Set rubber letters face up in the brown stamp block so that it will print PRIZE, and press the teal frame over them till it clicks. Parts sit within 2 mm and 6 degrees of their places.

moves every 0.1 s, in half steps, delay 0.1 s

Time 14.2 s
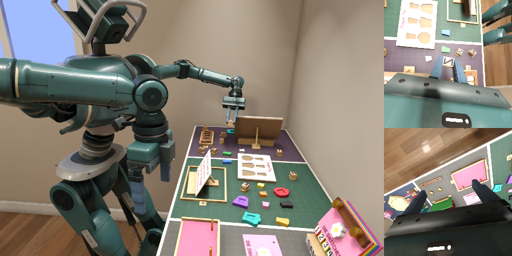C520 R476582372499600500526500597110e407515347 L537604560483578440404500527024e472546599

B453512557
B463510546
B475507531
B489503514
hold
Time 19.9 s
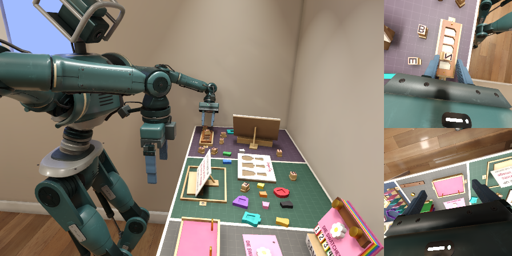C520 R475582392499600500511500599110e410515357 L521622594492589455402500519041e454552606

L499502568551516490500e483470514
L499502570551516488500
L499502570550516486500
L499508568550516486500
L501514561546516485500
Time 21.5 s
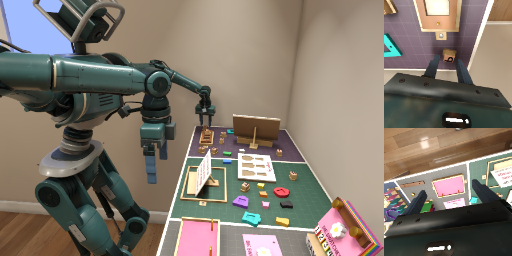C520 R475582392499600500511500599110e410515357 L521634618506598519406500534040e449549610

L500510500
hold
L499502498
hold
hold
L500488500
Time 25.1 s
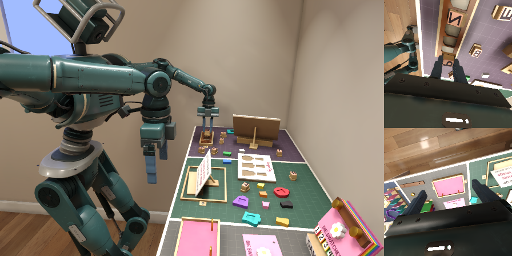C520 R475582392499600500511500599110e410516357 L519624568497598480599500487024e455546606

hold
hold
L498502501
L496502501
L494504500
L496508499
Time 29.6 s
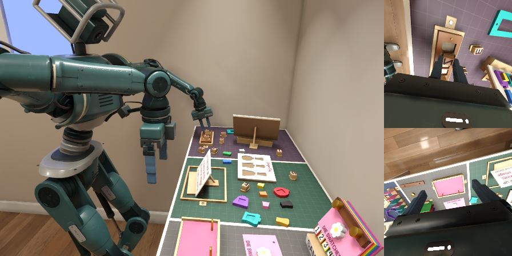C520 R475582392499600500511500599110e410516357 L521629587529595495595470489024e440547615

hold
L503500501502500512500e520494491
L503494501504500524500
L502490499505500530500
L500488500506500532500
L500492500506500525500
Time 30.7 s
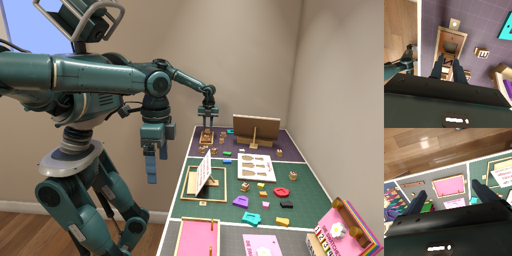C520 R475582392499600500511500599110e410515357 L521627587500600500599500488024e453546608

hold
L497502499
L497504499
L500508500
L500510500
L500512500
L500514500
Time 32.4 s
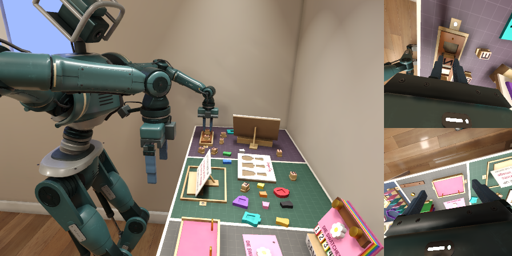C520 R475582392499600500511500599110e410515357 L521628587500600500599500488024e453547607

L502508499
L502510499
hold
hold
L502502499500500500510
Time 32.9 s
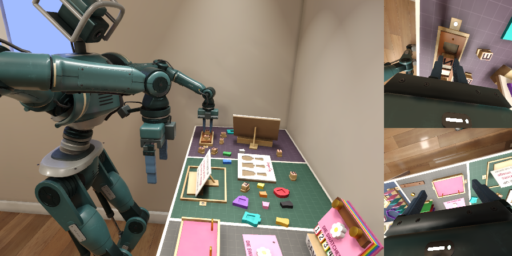C520 R475582392499600500511500599110e410515357 L521630587500600500599500488024e454547607

L502500499500500500505
L502500499500500500509
hold
L500496500500500500508
L500478500
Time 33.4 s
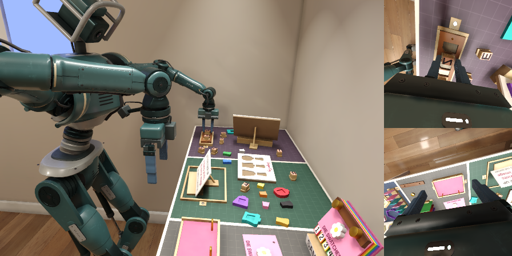C520 R475582392499600500511500599110e410515357 L521629587500600500599500488040e454547607

L500462500
L509468501
L522484503500496500500
L550496505500492500500
L572502508502488499500
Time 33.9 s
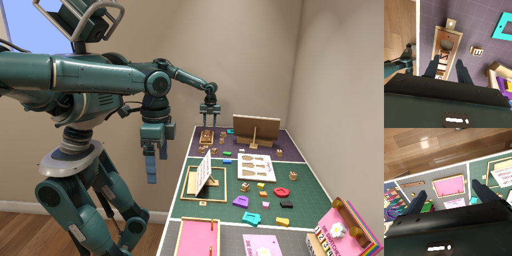C520 R475582392499600500511500599110e410515357 L527623588500600500600500491041e457546605

L583508509502484499500
L578516508502486499500
L557524507502490499500
L531528505
L513520502499498498500
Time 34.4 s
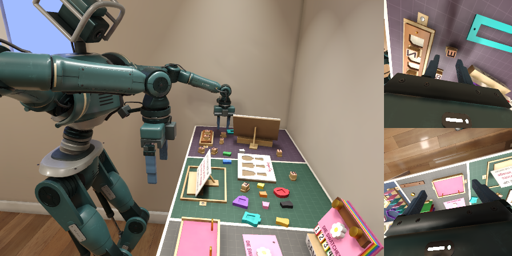C520 R475582392499600500511500599110e410515357 L544628589499600500600501501041e472552590

L504508501
hold
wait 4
L499500503
hold
hold
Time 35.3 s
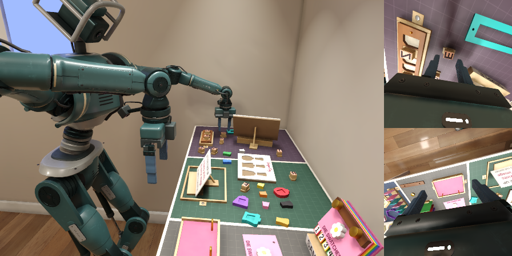C520 R475582392499600500511500599110e410515357 L544629590500600500600500502041e472553590

hold
L499510504
L501522508
L501530508500502500500
L501528504500502500472
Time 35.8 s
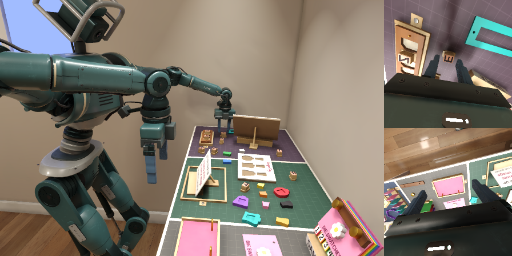C520 R475582392499600500511500599110e410515357 L544633591500600500600500501041e473555588

L500520500
L500510500
L500504500
hold
hold
L500488500
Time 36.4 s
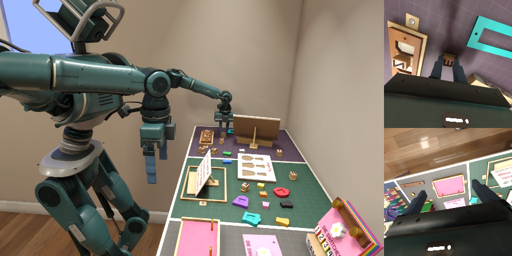C520 R475582392499600500511500599110e410515357 L544635591500600500600500501024e473557587

L500472500
L492454501
L480444502500504500500
L453448505500508500500
L429460508500512500500
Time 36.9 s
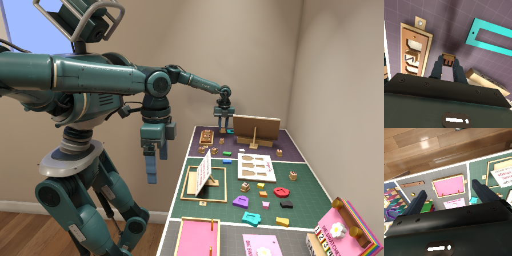C520 R475582392499600500511500599110e410515357 L541625592501600500600499499024e466549597

L419478509498514501500e430472564
L421494509499512503500
L442506504499508503500
L468514504501506502500
L486526502
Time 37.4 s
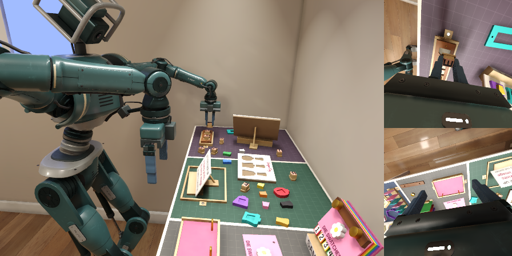C520 R475582392499600500511500599110e410516357 L522622594500600500599500489024e451545609

L496530501
L500518500
L500506500
hold
hold
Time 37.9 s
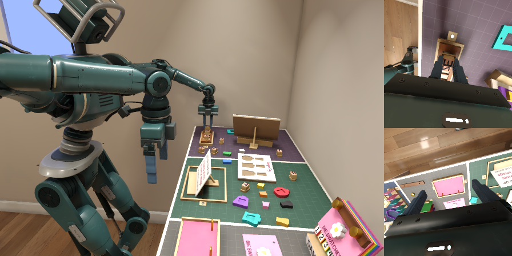C520 R475582392499600500511500599110e410516357 L521627594500600501599500488024e452547608

hold
L501504497
L501508497
L500512500
L501512502
L500510500
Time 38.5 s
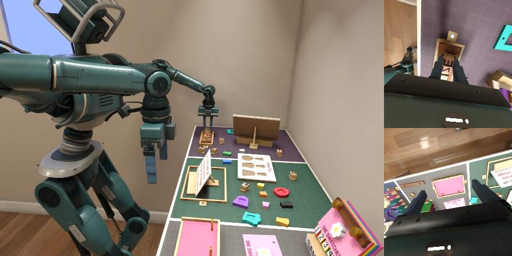C520 R475582392499600500511500599110e410516357 L522629594500600501599500488024e453547608

L500510500
L500512500
L500516500
hold
L501502502
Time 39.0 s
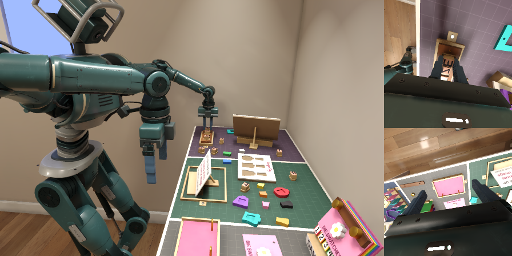C520 R475582392499600500511500599110e410516357 L521631594500600500599500488024e453548608

L503492501
hold
hold
hold
hold
L500500500
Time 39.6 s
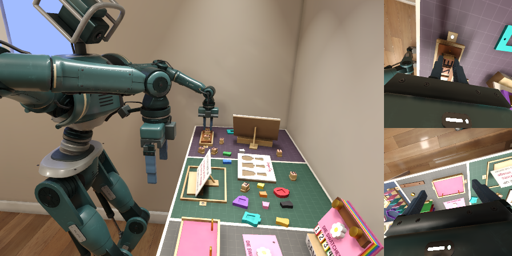C520 R475582392499600500511500599110e410516357 L522630594500600501599500488024e453548608

L500504500
L500506500
L500508500
L500508500
hold
hold
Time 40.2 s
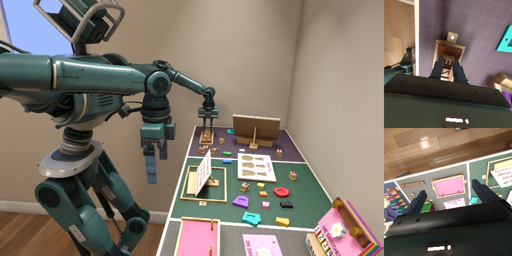C520 R475582392499600500511500599110e410516357 L522631594500600501599500488024e453548608

hold
L500500500500500500510
hold
hold
L500496500500500500507
L500478500
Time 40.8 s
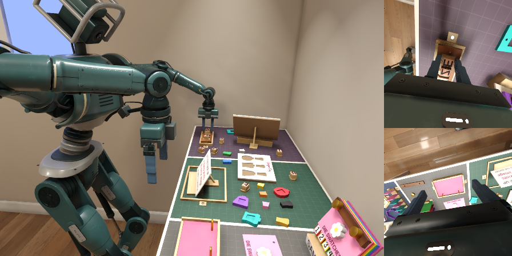C520 R475582392499600500511500599110e410516357 L522631594500600501599500488038e453548608

L503454501500502500500
L503422501504508499500
L505398503510518499500
L508392506520538496500
L513398508529558491500
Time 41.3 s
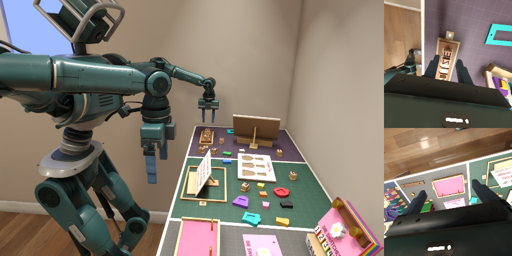C520 R475582392499600500511500599110e410516357 L522612595502600506597499477041e449542610

L516406512533568485500
L518418511534572481500
L521434508532574475500
L522450503526574471500
L521466502521572468500
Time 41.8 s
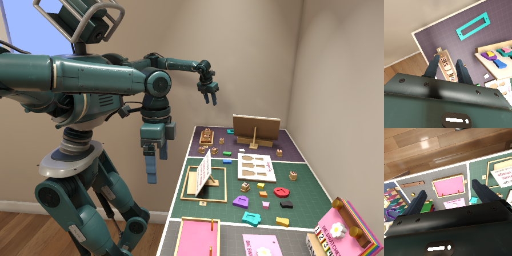C520 R475582392499600500511500599110e410516357 L527589597534591526562499422041e438541615

L517480501517566469500
L512492498510546478500
L508498498504526486500
hold
hold
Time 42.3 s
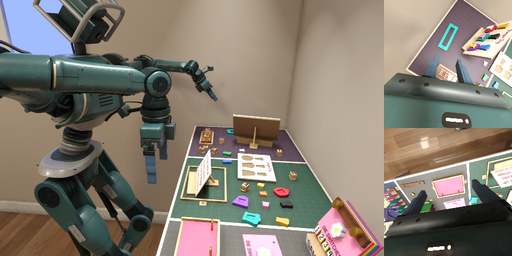C520 R475582392499600500511500599110e410516357 L530585597561578514522500403041e427544618

L500500500500500500500
hold
B501500499
B507499491
B519497476
B533495459
B544493445
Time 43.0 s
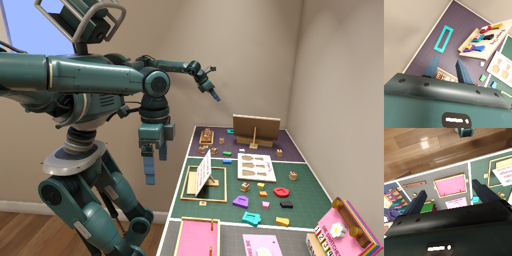C520 R475582387500600500516500599110e408516354 L540585589563577511517500402041e443544614

B550492437
B552491435
B549492438
B543493445
B533495458
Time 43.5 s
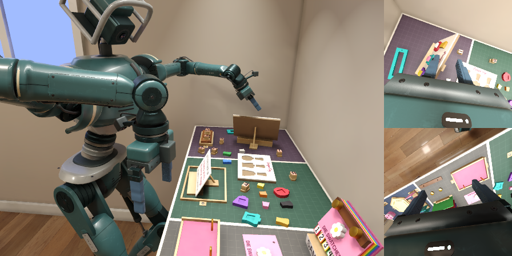C520 R476582360499600500539500592110e403516345 L587585542563578496494500400041e498544589

B521497474
hold
hold
hold
hold
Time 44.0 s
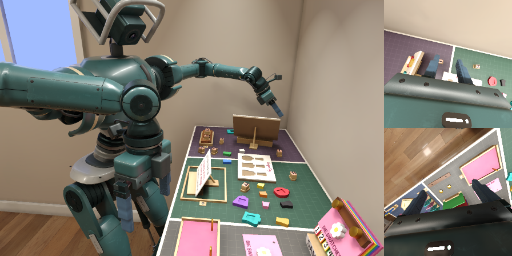C520 R474582354499600500545500589110e401516343 L597585527563578492488500401041e507544583

hold
hold
hold
L500510500
L500524500
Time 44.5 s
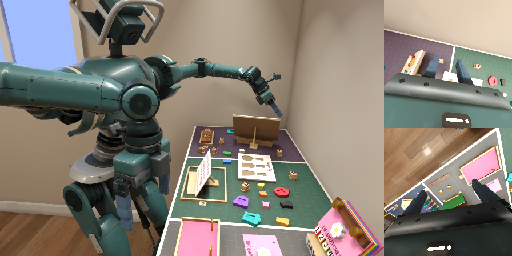C520 R474582354499600500545500589110e401516343 L597585527563577492487500401041e507544583

L500548500
L499572498
L499586498500502500500
L499592498
L499592498
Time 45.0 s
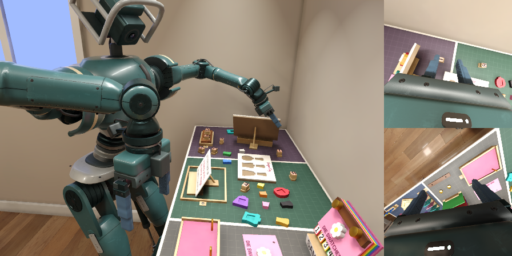C520 R475582353499600500545500589110e401516343 L597603527563578492487500401041e509545581

L499592498
L499588498
L499580498500502500500
L497556499
L500530500
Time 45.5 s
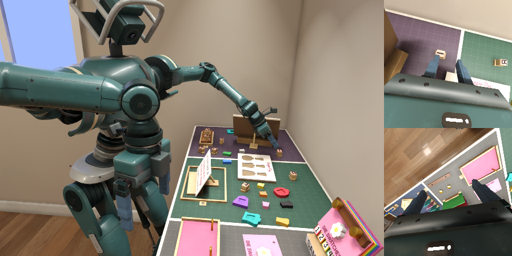C520 R475582353499600500545500589110e401516343 L597627526562578492487500401041e515549577

L500512500
hold
hold
hold
L509510514
L519520527500498500500e510498493
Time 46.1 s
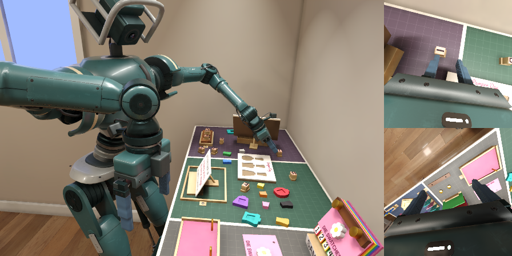C520 R475582353499600500545500589110e401516343 L597629526562578491486500401041e516549576

L524522524
L527516512
L521514506
L515510501500500500472
L509506501
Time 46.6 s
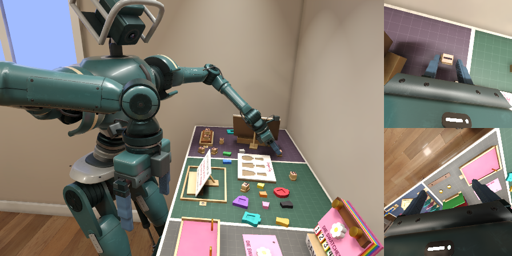C520 R475582353499600500545500589110e401516343 L604634530562578492487500401041e520550572

L504504499
hold
hold
hold
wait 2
L497494497
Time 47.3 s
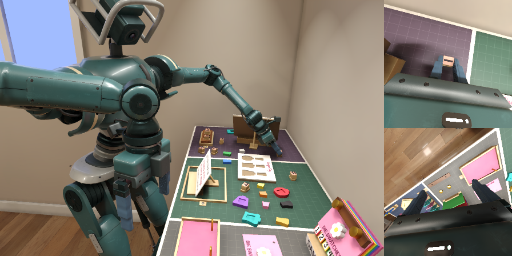C520 R474582353499600500545500589110e401516343 L605635530563578492487500401024e520550572

L491484490
L481472479
L470466472
L469456481500494500500
L467446496500486500500
